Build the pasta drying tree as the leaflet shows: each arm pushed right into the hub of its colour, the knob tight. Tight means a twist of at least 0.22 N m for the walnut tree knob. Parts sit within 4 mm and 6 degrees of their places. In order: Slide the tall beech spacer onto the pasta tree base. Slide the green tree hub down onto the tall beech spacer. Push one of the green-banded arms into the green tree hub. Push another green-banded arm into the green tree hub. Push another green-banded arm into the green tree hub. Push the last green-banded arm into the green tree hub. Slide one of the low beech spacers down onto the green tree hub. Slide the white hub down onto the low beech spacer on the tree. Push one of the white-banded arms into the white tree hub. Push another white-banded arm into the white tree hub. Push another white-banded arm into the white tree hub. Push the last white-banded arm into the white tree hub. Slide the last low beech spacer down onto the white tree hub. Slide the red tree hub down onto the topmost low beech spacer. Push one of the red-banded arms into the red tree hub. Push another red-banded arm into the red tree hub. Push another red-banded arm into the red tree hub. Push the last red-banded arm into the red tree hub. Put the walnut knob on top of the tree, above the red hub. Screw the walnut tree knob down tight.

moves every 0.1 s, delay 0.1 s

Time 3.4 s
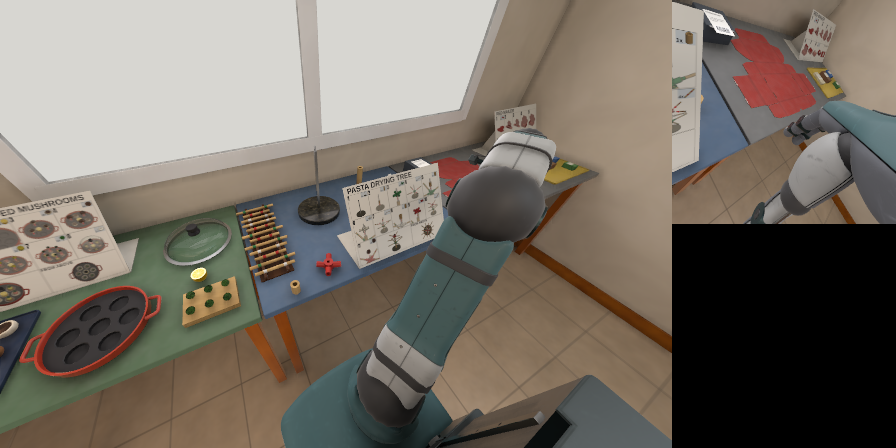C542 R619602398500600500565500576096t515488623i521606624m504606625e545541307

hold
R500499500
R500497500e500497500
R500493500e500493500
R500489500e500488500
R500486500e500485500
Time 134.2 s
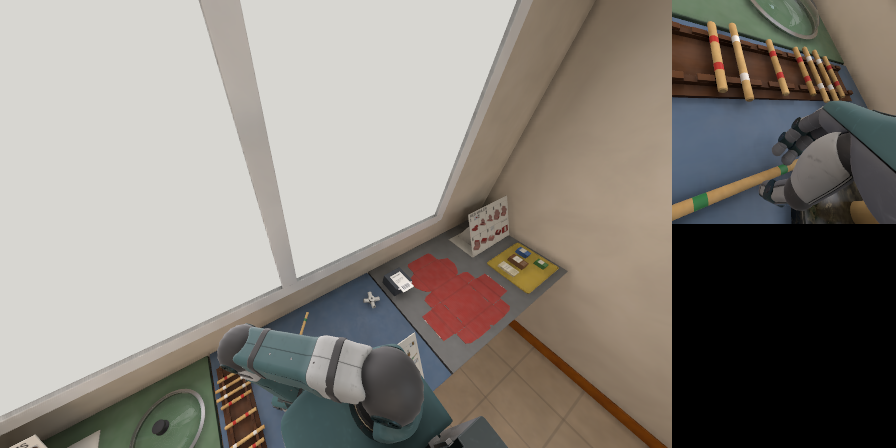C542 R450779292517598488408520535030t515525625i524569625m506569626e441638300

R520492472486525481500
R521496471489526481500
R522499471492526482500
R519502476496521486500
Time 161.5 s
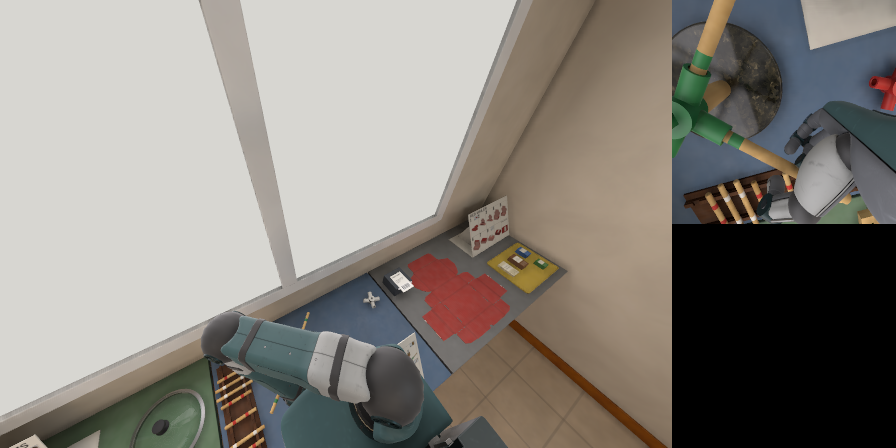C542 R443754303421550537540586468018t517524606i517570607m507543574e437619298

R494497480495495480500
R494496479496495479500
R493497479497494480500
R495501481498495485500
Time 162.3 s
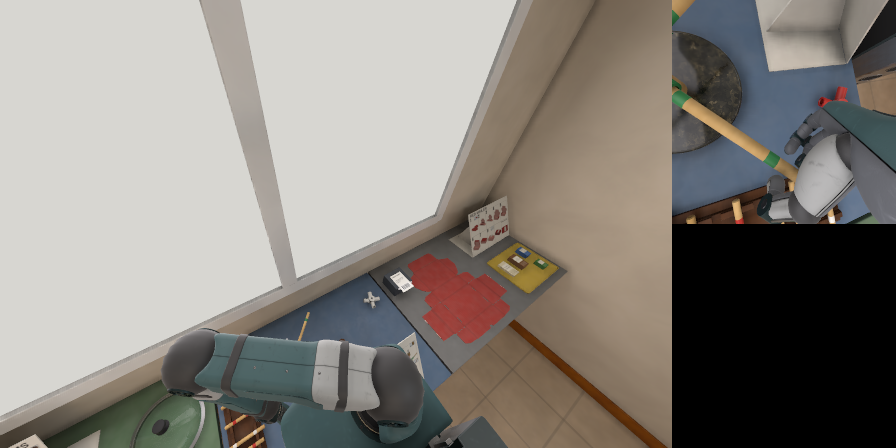C542 R440755290444579523573561469018t517524606i517570607m507543574e436608284

R506501497
hold
R502500500
hold
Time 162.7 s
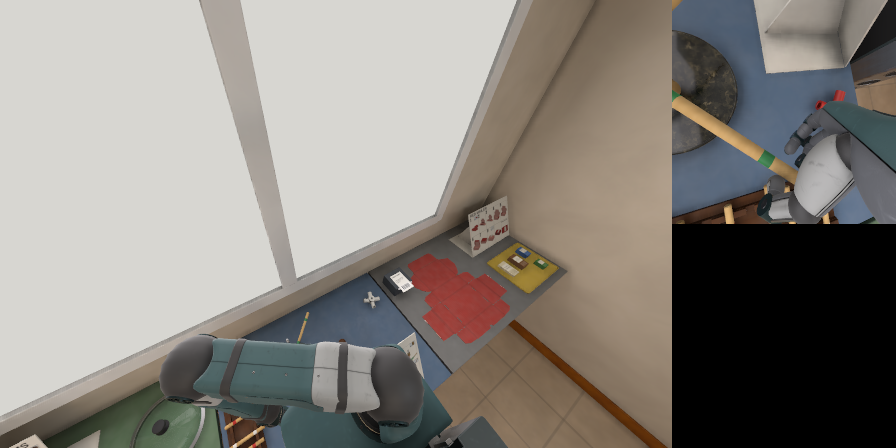C542 R442756288444580522574560471018t517524606i517570607m507543574e435610282

hold
R496497500
R493492500
R493482497500499500500
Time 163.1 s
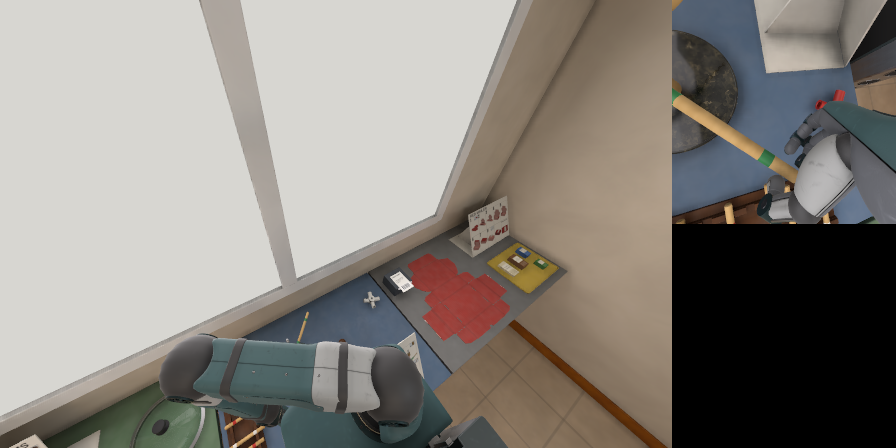C542 R441755288444580522574560471018t517524606i517570607m507543574e435609282

R496474495500498500500
R499473495500498500500
R500478497
R499488499
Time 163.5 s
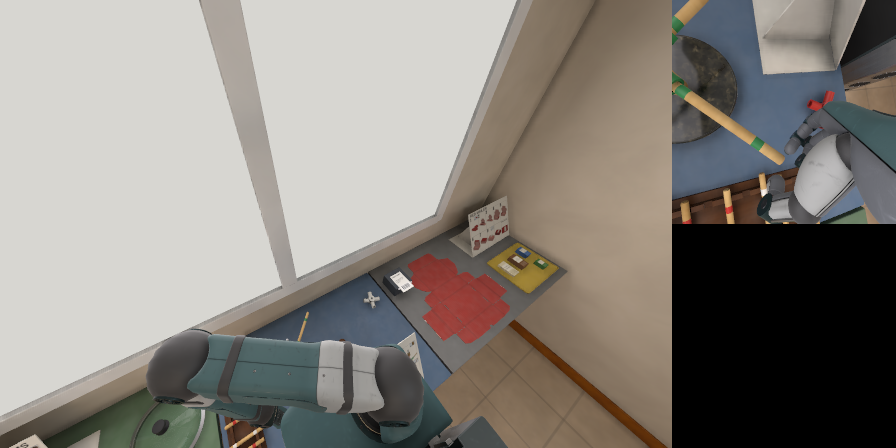C542 R439745286443580521575560472018t517524606i517570607m507543574e437598280

hold
hold
hold
hold
Rt500498504i499504506m499500505
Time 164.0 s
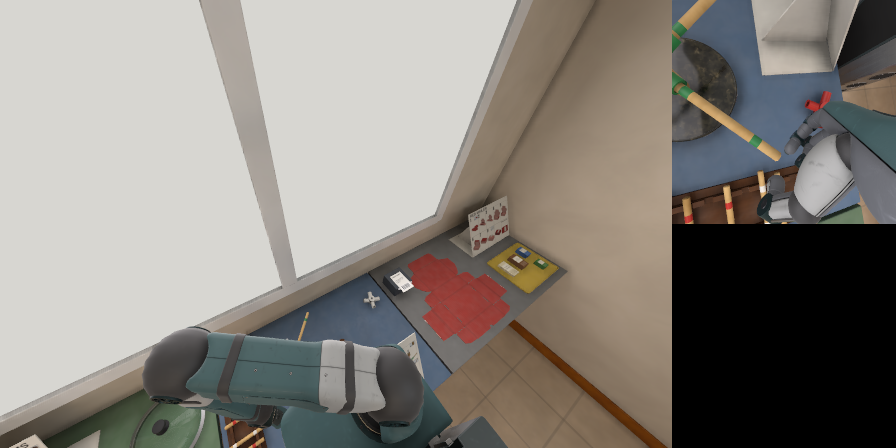C542 R439744286444580521575560472018t517524606i517570607m507543574e437597280

Rt500489513i500515515m499502521
Rt502477517i502527516m498523542
Rt501470512i505528509m500555544
R501499500t500475503i506519501m501553527
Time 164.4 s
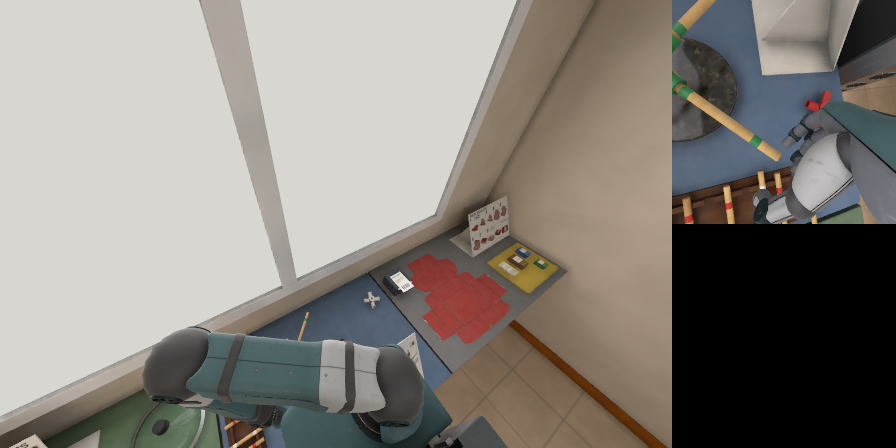C542 R439744286444580521575560472066t519501624i519598625m504566618e437597280

Rt497487499i505507499m502536508
Rt497495499i503502500m501517500
Ri501501500
hold
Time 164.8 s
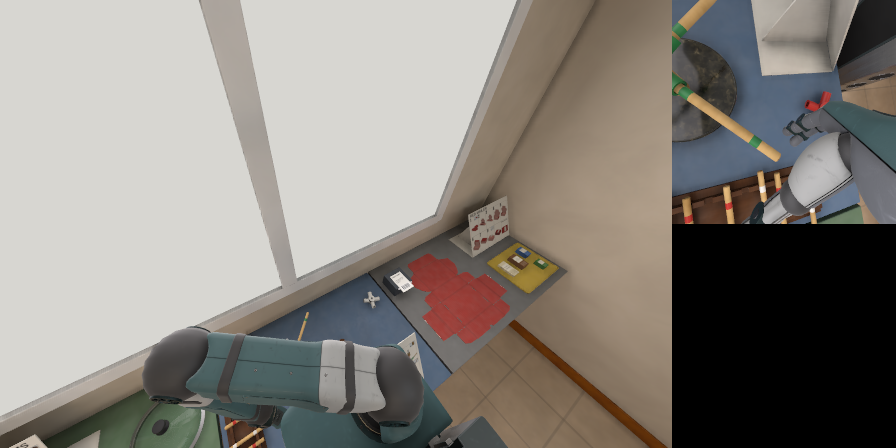C542 R439744286444580521575560472096t516488623i524606624m506605626e438597280

R500499500m500502499
R499490500500499498500
R497480500500499497500
R488471501500500498500
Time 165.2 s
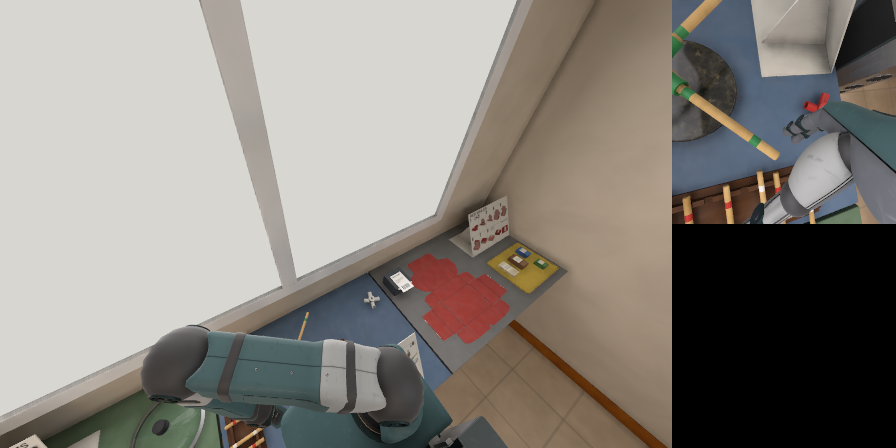C542 R439741286445581520576559473096t516488623i523606624m506606625e438595280

R479467502500501499500
R472468503500501501500
R471474503500501502500
R476481503500501502500
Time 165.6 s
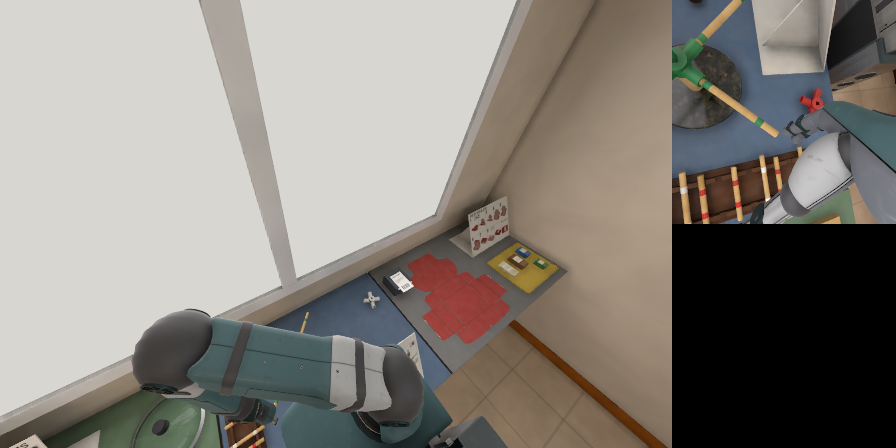C542 R429727287445581521576559472096t516488623i523606624m506607625e444580281

R484487502
R492493501500500501500
hold
hold
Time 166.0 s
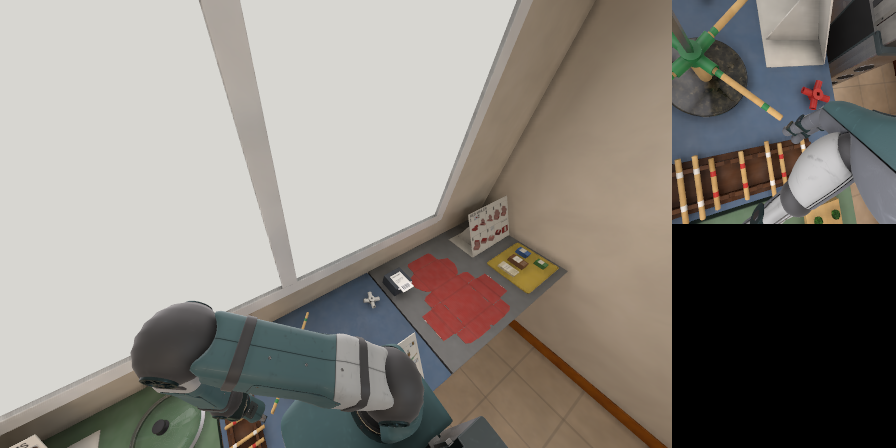C542 R424724288444580521575560472096t516488623i523606624m506607625e445577281

hold
B496500500
B485500500
B470500500
B456500501
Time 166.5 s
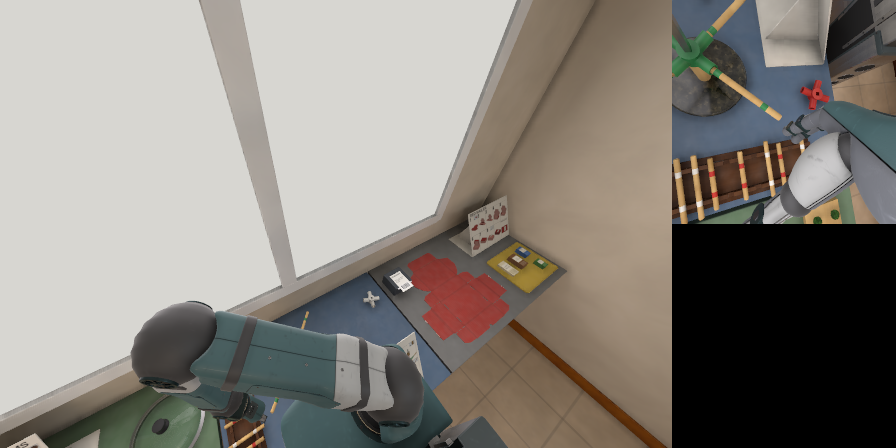C542 R425724287444580521575560472096t516488623i523606624m506607625e447577277

B446500501
B441500501
B442500500
B449500500
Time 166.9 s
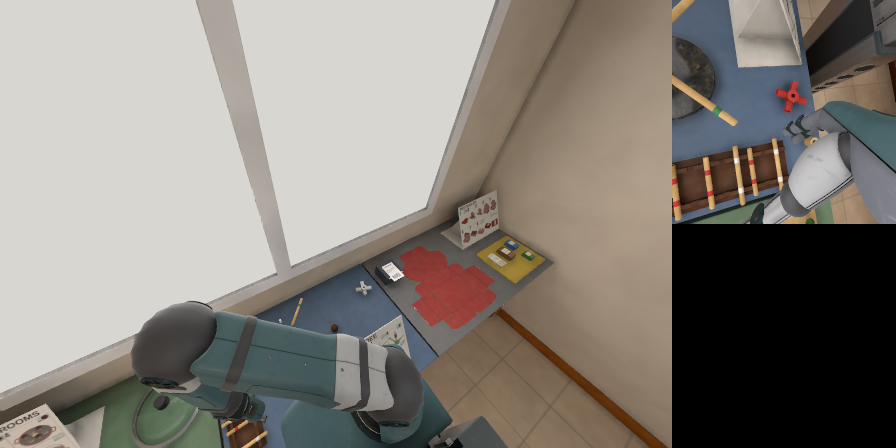C542 R424724288444580521575560472096t516488623i523606624m506607625e446577279

B460500500
B475500501
hold
hold
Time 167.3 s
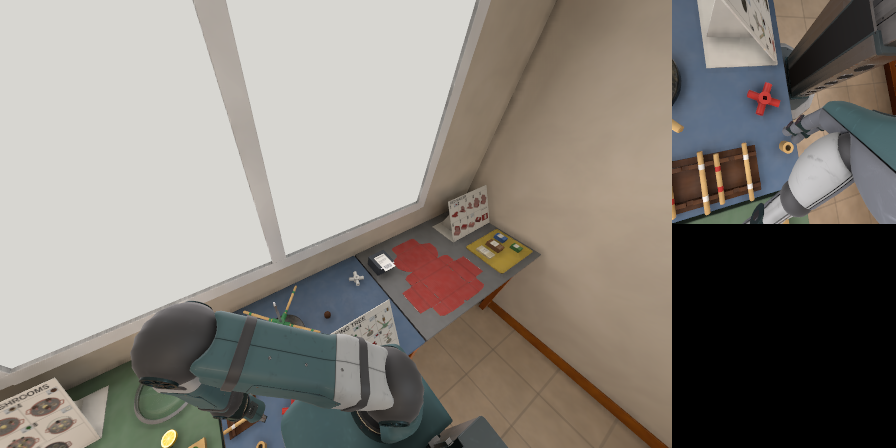C542 R424723288444580521575560472096t516488623i523606624m506607625e444577282

hold
hold
hold
hold
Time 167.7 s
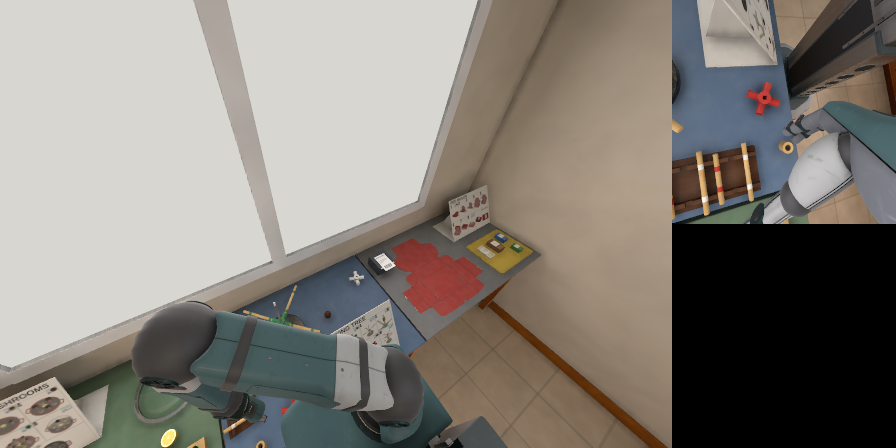C542 R424724288444580521575560472096t516488623i523606624m506607625e445577281

hold
hold
R500502500
R501507499e500508500
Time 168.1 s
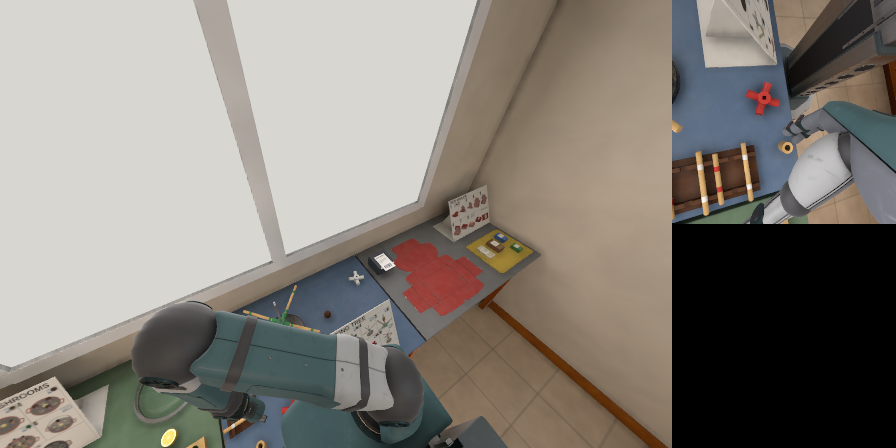C542 R424724288444580521575560472096t516488623i523606624m506607625e445577281

R500514500e501514500
R500520500e501520500
R500525500e499524500
R501528500e497528500
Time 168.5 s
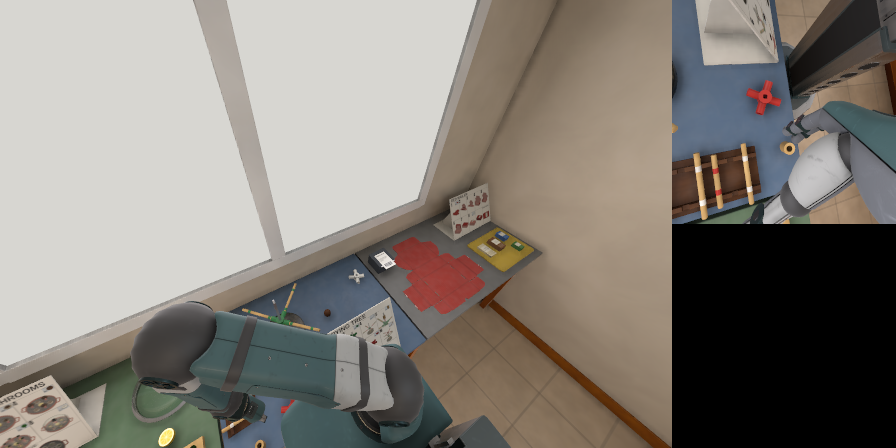C542 R424724288444580521575560472096t516488623i523606624m506607625e445579281

R500525500e498525500
R500522501e499522500
R500520500e500520500
R501520500e500521500
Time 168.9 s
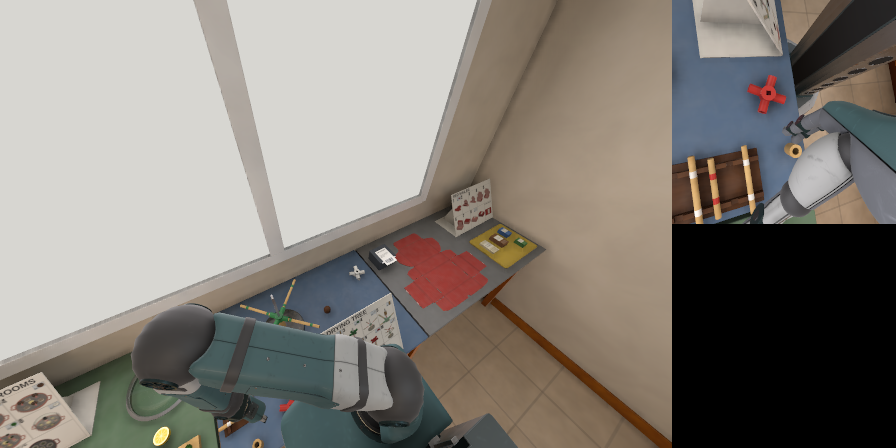C542 R424726288444580521575560472096t516488623i523606624m506607625e444580281

R500519500e501520500
R500521500e501521500
R500523500e500523500
R501522500e500522500
